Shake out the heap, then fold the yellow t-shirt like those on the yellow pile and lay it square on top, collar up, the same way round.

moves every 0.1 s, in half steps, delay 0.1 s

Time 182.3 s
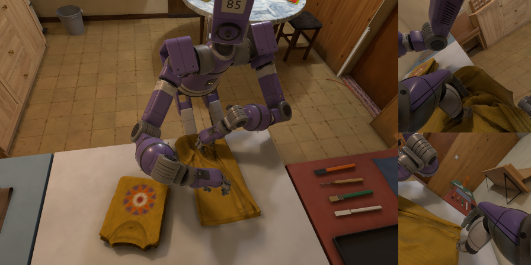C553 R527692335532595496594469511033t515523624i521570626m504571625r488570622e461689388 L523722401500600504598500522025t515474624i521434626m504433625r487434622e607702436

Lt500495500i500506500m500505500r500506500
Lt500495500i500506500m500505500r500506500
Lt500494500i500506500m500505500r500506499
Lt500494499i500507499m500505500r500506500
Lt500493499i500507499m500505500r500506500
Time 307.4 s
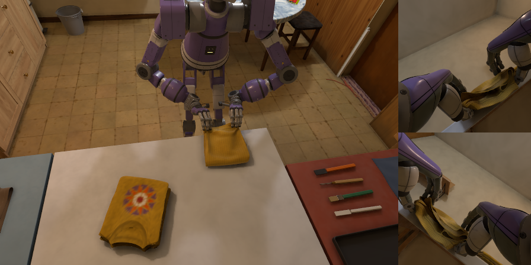C553 R525722424524537410517407466036t515517624i521567625m505569625r488569622e446702507 L556722430496538407510592537029t515477625i521436625m504430625r487434621e625688494

R501496498502500501500t500506500i500495500m499495500r500495500 L501496498502500501500t500495500i500505500m500505500r500505500
Rt500506500i500495500m500495500r500495500 Lt500494500i500506500m500506500r500505500
R500496500t499506500i500494500m500495500r500495500 L503498499t500494500i500506500m500506500r500505500
R501496498502500501500t499506500i500494500m500495500r500495500 L501496496503500499500t500494500i500506500m500506500r500505500
R500496494t500506500i500494500m500495500r500495500 L501496496t500494500i500507500m500506500r500505500
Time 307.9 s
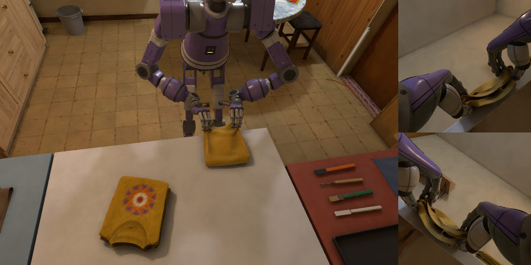C553 R525721424524539411518408465021t515525625i521560626m504561625r488561622e445702508 L557721430496539408510592538014t515470625i521443626m504438626r487442621e625688494

R500498494t500506500i500494500m500495500r500495500 L502496494t500493500i500507499m500506500r500505500
R500498494503500499500t500506500i500494500m500494500r500495500 L502496494t500492499i500508498m500506499r500505500
Rt500506500i500493499m500494500r500495500 L500498496502500501500t500490499m500506499r500505500
R500500500500500500500t500507499i500493498m500494499r500495500 L500502500t500495498i499504498m500507499r500505500
Rt500508499m500494499r500495500 L500502500r500504500
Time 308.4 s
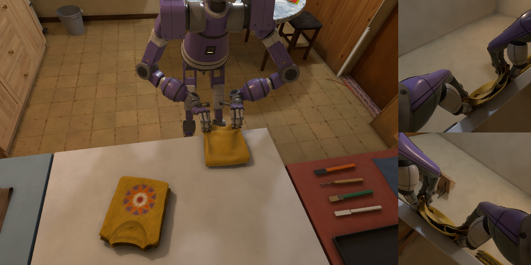C553 R525720423524541412518409463006t515532625i521552626m504554626r488554622e445702507 L557720429496540409510591540006t515468626i522448626m504445626r487449622e626687494

Rt500505499i500497499m500498499r500494500 Lm500507499
Rt501517495i499491497m501495498 Lt502479494i499508497m501504497
Rt503529489i498484493m501492495 Lt503467489i498514494m501506496
Rt504536484i498480490m501489494 Lt505458483i498519491m501508494
hold
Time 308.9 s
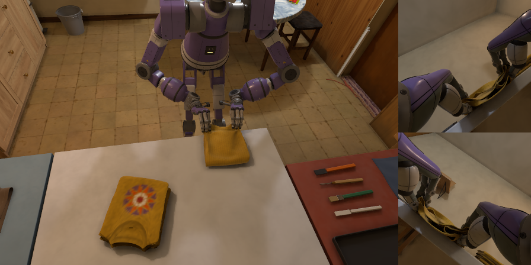C553 R525720423524540411518409463003t515533625i521550625m504552626r487547622e445702507 L557721429496541409510591540004t515468626i521451625m504449626r487453622e626687494

hold
hold
hold
R500490496504500500500 L501488496504500501500
R500478494508500501500 L501476492508500501500
R501472492510500502500 L501470492511500500500e516480491
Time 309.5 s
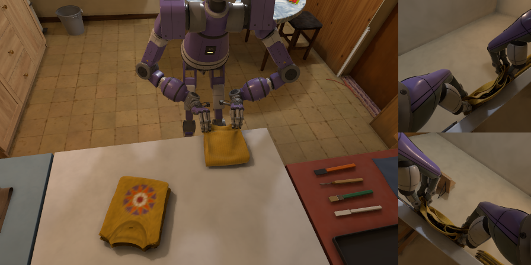C553 R525720422523541412518409462002t515534625i521551626m503552626r487547622e445701508 L557720428496542409509591541003t515466626i521448626m503448626r487453622e627686494

R499470491512500502500 L501470492513502500500
R500468489513502500500 L500468489512502502500
R500468489513502500500 L500468487512500502500
R500466489515500501500 L501466485515500501500
R499466487515500501500 L501464485515500501500
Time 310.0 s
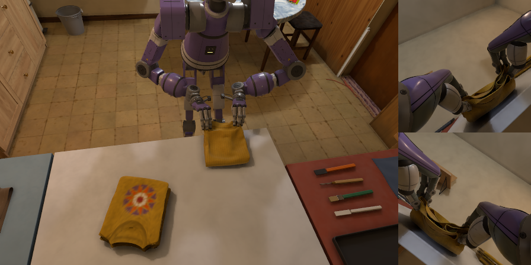C553 R525712420522551417518414452002t515534625i521551626m503552626r487547622e445701510 L557712426495552414509586551003t515466626i521448626m503448626r487453622e631681492

R499464485515500501500 L501464485515500501500
R499464485516500502500 L502464484516500502500
R500466483516500502500i498479490 L501464481516500502500e512474479
R500466478516500502500 L500464477516500502500
R498466476518500503500 L499464474516500502500
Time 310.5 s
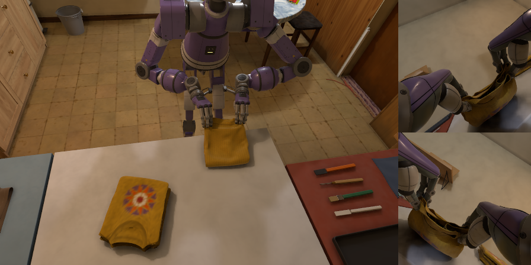C553 R525703416521563426519423440002t515534625i521551626m503551626r487547622e445702505 L557702422494564423507577563002t515466626i521449626m503448625r487453622e635675489

R498468476518500503500 L498466476518500503500
R498468476519500501500 L498464476519500501500
R498468478519500501500 L498464476519500501500
R500464478520500503500 L498464478518500503500
R498466482520500503500 L497466480518500503500
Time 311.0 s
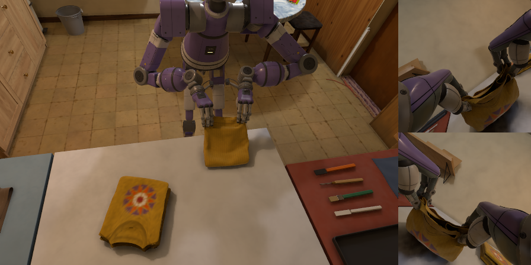C553 R525694410520576438521435427002t515534625i521550626m503551626r487547622e446700490 L557693415493576435506565576002t515466626i521449626m503448625r487453622e636668482

R499462487519500501500e512484438 L498462482521500501500e500462466
R497462490519500501500 L498460489521500501500
R496462492518500503500 L497460490519500501500
R498462495518500503500 L497460490519500501500
R498462495521500501500 L496460492518500503500
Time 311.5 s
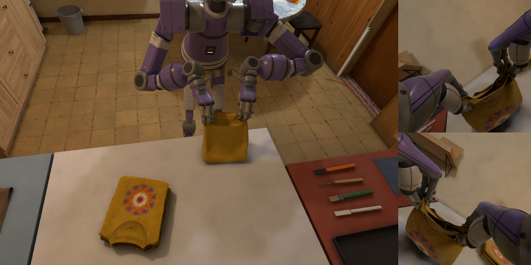C553 R524685407519586452522449417002t515534625i521550626m503551625r487547622e450696474 L556683411491586450505551586002t515466626i521449626m503448625r487453622e636660474

R496460494520500503500 L498458493518500503500
R497462497518500503500 L498460495518500503500
R497462497516500502500 L498460495518500503500e494460476
R497462497516500502500 L498462495517500500500t504461482
R497464497516500502500 L497464497517500500500
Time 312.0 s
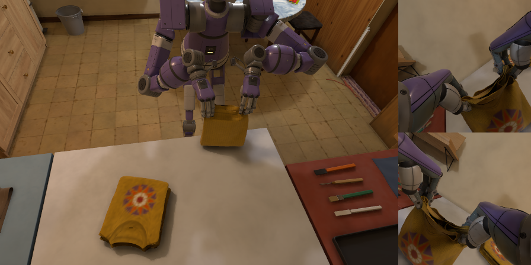C553 R523675407517593468523465409001t515534625i521550626m503550625r487547622e457691460 L555673410489593465504535594002t515466626i521449626m503449625r487453622e635650468

R498468499516500502500 L496466499516500502500
R498468499516500502500 L498468499516500502500
R497470501515500501500e516466463 L497468501515500501500
R497472501515500501500e503462463 L497470501515500501500
R497474503514500503500e490454464 L497472501513500500500
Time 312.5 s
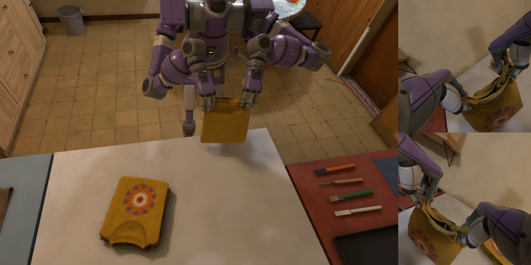C553 R522665407516597484523480405001t515534625i521550626m503550625r487547622e463681447 L554663411488597481504519598002t515466626i521449626m503449625r487453622e632642462

R497474503512500502500e480448467 L497476501513500500500
R499476504511500500500e474448471 L497476501512500502500
R497480503511500500500e476454478 L499480504510500502500
R497488503e485472488 L499488504
hold
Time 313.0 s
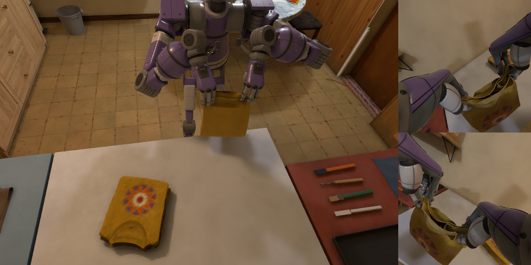C553 R522660408515599493523490403001t515534625i521550625m503550625r487547622e458670441 L554657411487599491504510599002t515466626i521449626m503449625r487453622e630638459

hold
hold
hold
hold
hold
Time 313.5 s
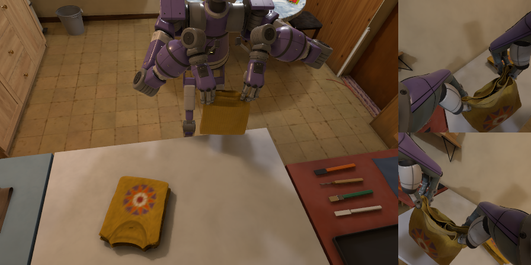C553 R521659408515599494523491403001t515534625i521550625m503550625r487547622e458669441 L554657412487599491504509599002t515466626i521449626m503449625r487453622e630638459

hold
hold
hold
hold
hold
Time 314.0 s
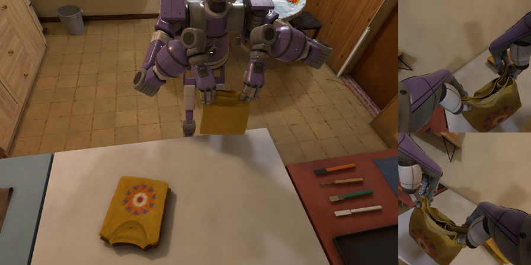C553 R521659408515599494524491403001t515534625i521550625m503550625r487547622e458669441 L554657412487599491504509599002t515466626i521449626m503449625r487453622e630638459

B502499499
B505496497
B510490495
R497500497502500501500 B516484492
B522480488
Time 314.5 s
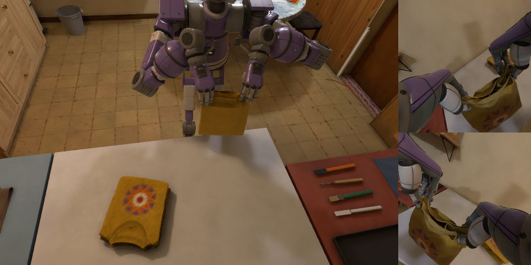C553 R518659406515599494522491403001t515534625i521550626m503550625r487547622e453669437 L550656408487599491505509599002t515466626i521449626m503449625r487453622e625638453

B526475485
B530471483
B533468482
B536465480
L499500497 B537464479
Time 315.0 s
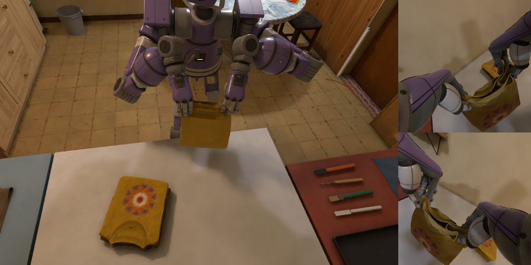C553 R499659391514599494517491402001t515534625i521550625m503550625r487547622e438669427 L532656392486599492510509599002t515466626i521449626m503449625r487453622e610638434

R502500501 B538463478
Rt504535484 B537464479
B537464480
B535466480
B532469482
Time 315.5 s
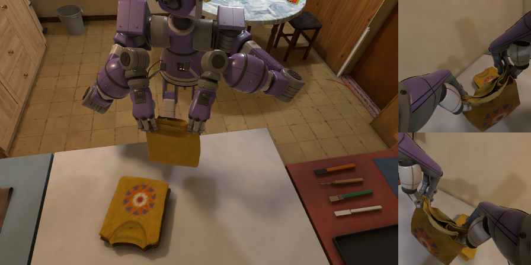C553 R470659371513599493509491401001t515534625i521550625m503550625r487547622e412669412 L502656370486599493518509598002t515466626i521449626m503449625r487453622e584638406

B529472484
B524477487
B519482489
B515486491
B509492495
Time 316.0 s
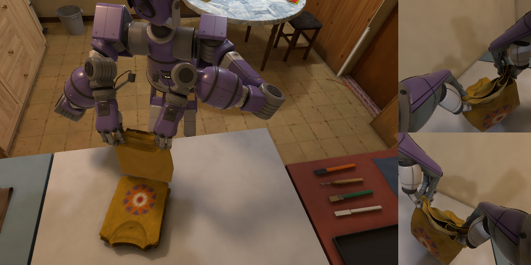C553 R448659359513599492504491400001t515534625i521550625m503550625r487547622e392669403 L480657355486599494524509597002t515466626i521449626m503449625r487453622e564638387

B504497498
hold
hold
hold
hold
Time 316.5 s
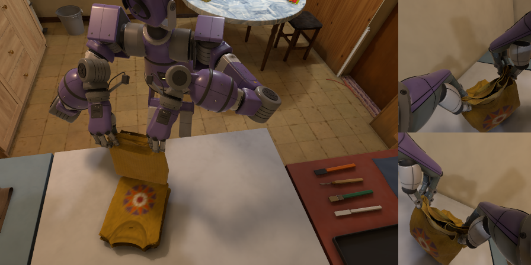C553 R445659357513599492503491400001t515534625i521550625m503550625r487547622e389669402 L477656353485599494525509596002t515466626i521449626m503449625r487453622e561638384

hold
hold
hold
hold
hold
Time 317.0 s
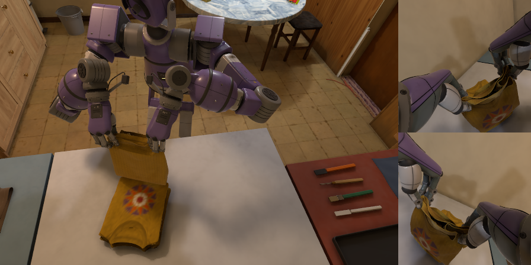C553 R445659357513599492503491400001t515534625i521550625m503550625r487547622e389669401 L477656353485599494525509596002t515466626i521449626m503449625r487453622e561638384

hold
hold
hold
hold
hold
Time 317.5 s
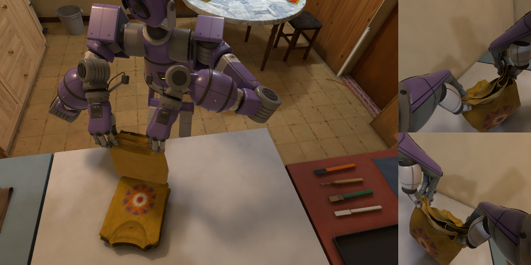C553 R444659357513599492503491400001t515534625i521550625m503550625r487547622e389669401 L477656353485599494525509596002t515466626i521449626m503449625r487453622e561638384

hold
hold
hold
hold
R503508499 L503508499
R506516496e489500507 L506518496
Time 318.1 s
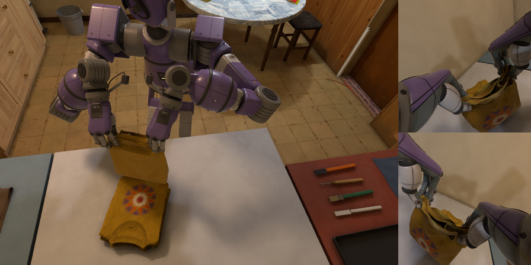C553 R445659357513599492503491400001t515534625i521550625m503550625r487547622e389669402 L477657353485599494525509596002t515466626i521449626m503449625r487453622e561638384

R507520494e485496507 L507522492
R505520491e486498508 L505522491
R506520489e486500508 L506522489
R504520489e487498506 L504520489
R501518485e488496504 L501518485503500499500
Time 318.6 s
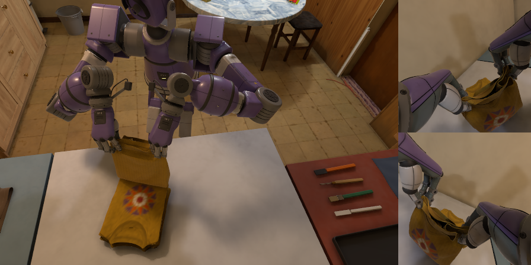C553 R446664355513599492503491400001t515534625i521550625m503550625r487547622e386668403 L478662351485599494525509596002t515466626i521449626m503449625r487453622e563641385

R500516483503500499500e490494503 L500516478504500500500
R498514478505500498500e496494500 L496514475504500500500
R497514473504500500500 L496514471504500500500
R496514471504500500500 L497514469504500500500
R497514469504500500500 L497514469504500500500
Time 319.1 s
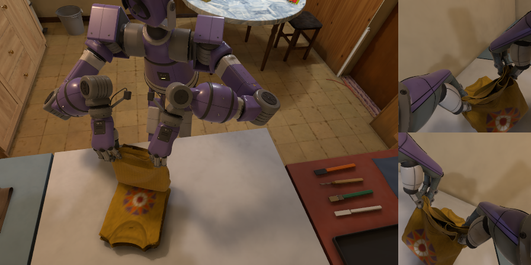C553 R446669350513599495502494400001t515534625i521550625m503550625r487547622e384667404 L478666345486599498525506597002t515466626i521449626m503449625r487453622e562643385

R497516469505500498500 L496516466506500500500
R496518471505500498500 L496518466506500500500
R496518471506500500500 L497520469505500498500
R496518471506500500500 L496520471505500498500
R497520469504500500500 L497520469506500500500
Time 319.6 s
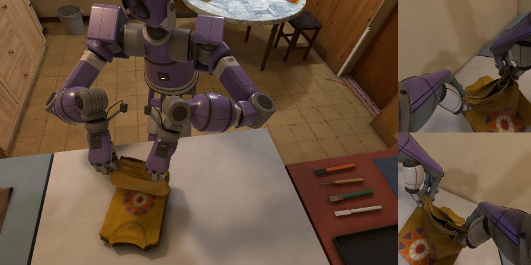C553 R445673342514599500503500400001t515534625i521550625m503550625r487547622e386667402 L477671337487599503525500597002t515466626i521449626m503449625r487453622e558645383

R496522471506500500500 L497520469506500500500
R496522471507500498500 L497522469506500500500
R496522471505500498500 L497524469506500500500
R498522471505500498500 L496524471507500498500
R497522473506500500500 L496524471507500498500
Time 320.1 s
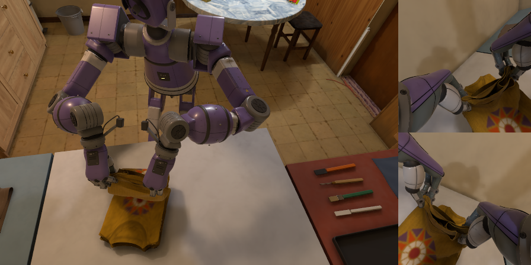C553 R444679333515599507503506400001t515534625i521550625m503550625r487547622e389667401 L476677328487599510525494597002t515466626i521449626m503449625r487453622e554647381

R497522473506502500500 L496524471506500500500
R497522473509502499500 L498524471507498498500e481498493
R497522473509500499500 L497524473507500498500
R497522473507500498500 L497524473506500500500
R498526476506500500500 L496526475509500499500
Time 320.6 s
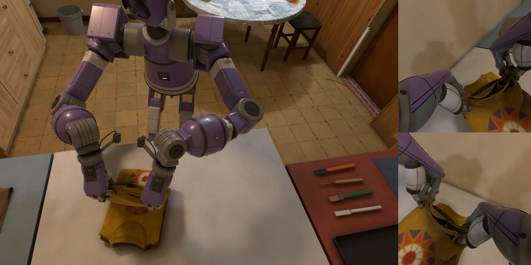C553 R443685326516598514503514401001t515534625i521550625m503550625r487547622e393666398 L475684321488598517525486596002t515466626i521449626m503449625r487453622e548647379

R496522477506500500500 L498522476507500498500
R496522477507500498500 L498524476506500500500
R498522478507500498500 L498526478506500500500
R499522480506500500500 L497522480507500498500
R498522482506500500500 L498522482507500498500
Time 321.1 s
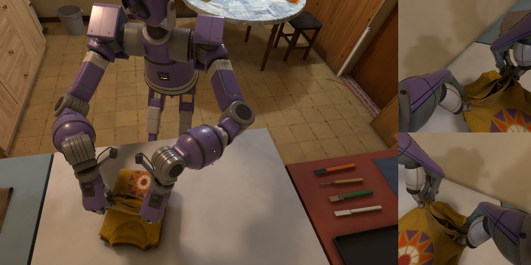C553 R442692320517596521503521402001t515534625i521550625m503550625r487547622e398665395 L474691314488596524525479595002t515466626i521449626m503449625r487453622e541649377

R497520484507500498500 L498522482507500498500
R499518485507500498500 L497522484507500498500
R499518485504500500500 L499520485504500500500
R499520487504500500500 L499520485504498500500
R498518489506500500500 L499518487504498500500
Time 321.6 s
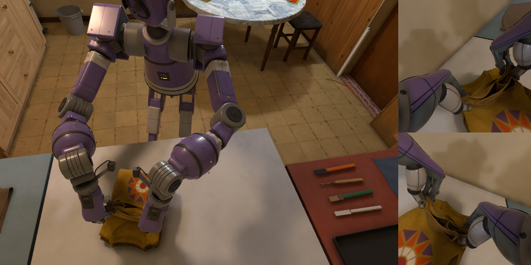C553 R442697316517595527503527404001t515534625i521550625m503550625r487547622e402663392 L474697310490595531525473593002t515466626i521449626m503449625r487453622e534650375

R497516490 L500516489504500500500
R500510494502500501500 L500510496
hold
L500500500
hold
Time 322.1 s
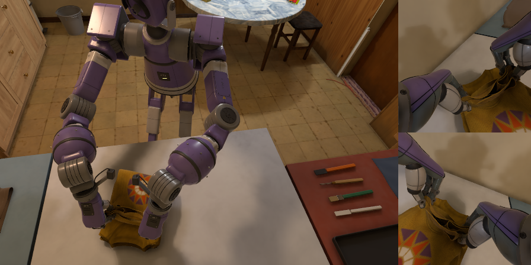C553 R442700314517594531503530405001t515534625i521550625m503550625r487547622e405661391 L474700308490594533524470592002t515466626i521449626m503449625r487453622e530650374

hold
hold
hold
R502500501
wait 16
R499502497503500499500 L500502496503500499500
R500506494 L498506493504500500500
R499508491504500500500 L497510490504500500500
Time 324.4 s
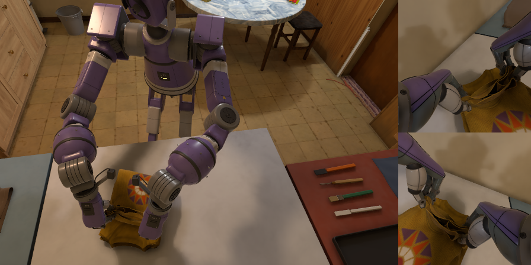C553 R442701314517593531503531405001t515534625i521550625m503550625r487547622e406661391 L474700308490593534524469592002t515466626i521449626m503449625r487453622e529650374

R500510489504500500500 L500512489504500500500
R500510489504500500500 L500512489504500500500
R498512489506500500500 L500512489505500498500
R500512489 L498512489505500498500
R499512491504500500500 L498514489504500500500
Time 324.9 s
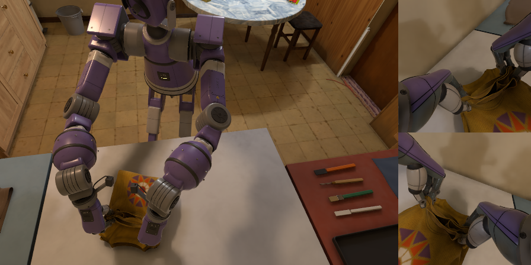C553 R442703311518592536504536407001t515534625i521550625m503550625r487547622e411657388 L473703305490592538524465590002t515466626i521449626m503449625r487453622e521649373

R498512493504500500500 L499514491503500499500
R498510493 L500512496503500499500
R500506496502500501500
L501504498
hold
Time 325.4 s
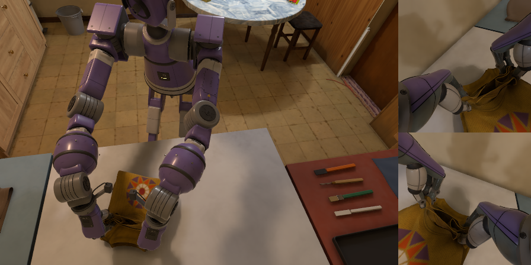C553 R442706310518590539504539408001t515534625i521550625m503550625r487547622e416653386 L473705303491590542524461589002t515466626i521449626m503449625r487453622e513646373

R500502500
hold
hold
R501500498498500499500t503532486i498482491m501493496r500502500 L501502498497500501500t504464484i498519491m502507496r500498500
R501500498494500500500t501514494i499499498m501507500r499511501 L501502498496500500500t502483494i500500499m501494500r500491501
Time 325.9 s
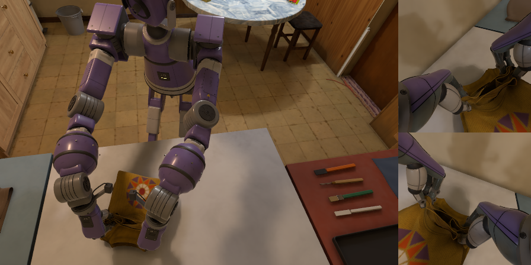C553 R442706310518590539504538408001t515534625i521550625m503550625r487547622e415654386 L473705303491591541524462589002t515466626i521449626m503449625r487453622e513647373

R499500497493500502500t500488500i500523502m501521502r498529502 L499502497494500500500t500512499i500479501m501476501r497468502
R500500496494500500500t500473500i501533500m500532501r498535500 L497502497493500502500t500526499i499471500m500472501r498468500
R500498494494500500500t500469500i500529499m501527500r500527499 L500502496493500502500t500531499i499474498m500477499r501476499
R500500494493500502500t500480499i500519498m500514499 L500500494494500500500t500521499i499481498m500485499r502484498
R500502494t500494499i500507499m500510499r501511499 L498500495494500500500t500507499i500492499m500489499
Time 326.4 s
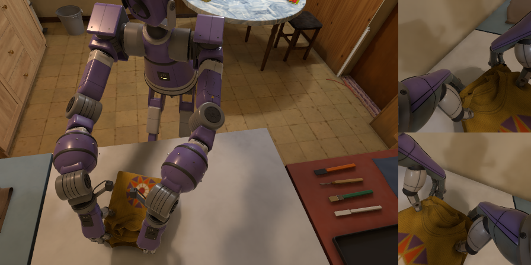C553 R442705309518593533504533406050t515514625i521579626m504578626r486578622e413656388 L473705302490593536524467591048t515485625i521422626m504423626r486422622e517648373

R500502496496500500500r502508499 L498498495493500502500m500492500
R501500496494500500500m500505500 L500500494493500502500t500499500m500495500r500499500
R500500496494500500500t500501500r501500500 L498498495493500502500i500501500m500501500
R500498494494500500500r500497500 L498498495496500500500
R500498494494500500500 L500498496496500500500m500503500
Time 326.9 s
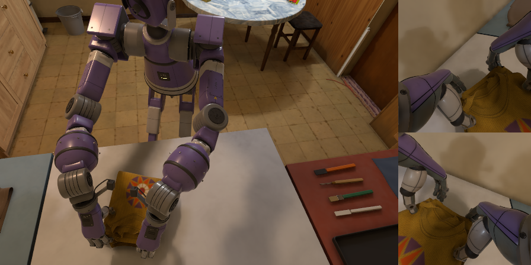C553 R442705307517594528503528404064t515508624i521586625m504586625r488589621e411658388 L472705301489595530524473593064t515492624i521414625m504412625r487414621e520650374

R500498494493500502500m500499500 L498498495493500502500
R500498494493500502500m500498500 L500498496493500502500
R501498496494500500500 L500496496494500500500
R500498496494502500500 L498498495494500500500
R500498494494500500500 L498498495493500502500
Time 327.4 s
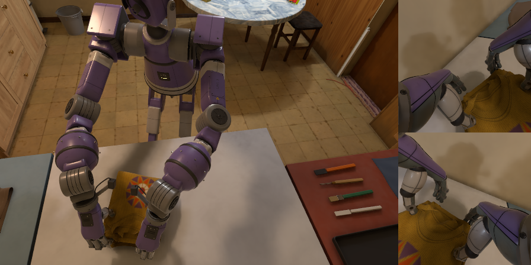C553 R442705305517596521503521402063t515508624i521586625m504586625r488586621e410660390 L472704299489596524524479595062t515492624i521415625m504414625r487414621e523651374

R500498494493500502500 L500498494493500502500
R500496494493500502500 L500496494494500500500
R501496496496500500500 L498498495496500500500
R501498498 L497498497
R500500500498500499500
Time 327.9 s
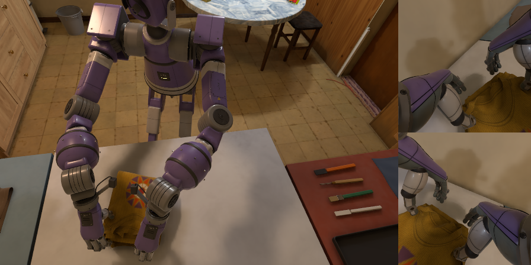C553 R442704303516597516503516401063t515508624i521586625m504586625r488586621e409661390 L472704297488597519524484596062t515492624i521415625m504414625r487414621e524651374

R500500500
hold
hold
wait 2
L501500503
hold
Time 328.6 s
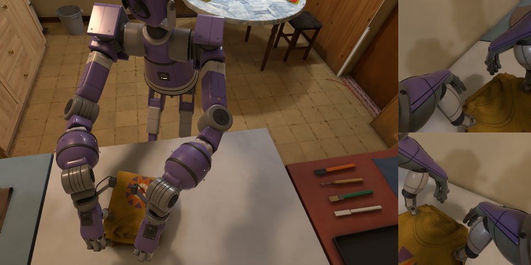C553 R442704303516597515503515401063t515508624i521586625m504586625r488586621e408661390 L471704297488597519524484596062t515492624i521415625m504414625r487414621e524651374

hold
hold
R498484499 L502486501498500499500
R494468498 L501468503e518484498
R494458498497500501500 L504458506497500501500e525480496
